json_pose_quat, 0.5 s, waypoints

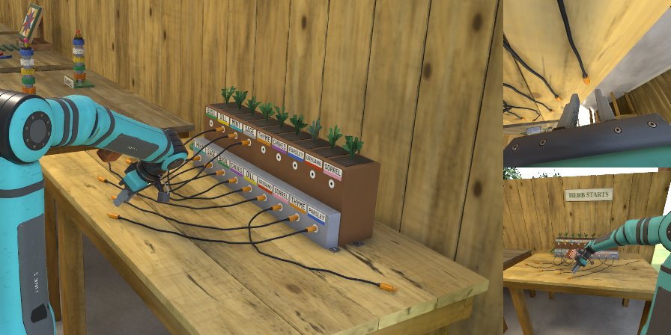R 378 450 883, -39 53 -75, -81 -59 0, 30. Base. Camera -48 -1141 1547, 43 84 -32, 90 -44 5
{"arm": {"position": [0.378, 0.450, 0.883], "rotation": [0.160, -0.836, 0.422, 0.312], "gripper": 0.030}, "base": [0.000, 0.000, 0.000]}

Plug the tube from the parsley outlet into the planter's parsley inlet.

{"arm": {"position": [0.363, 0.466, 0.834]}}
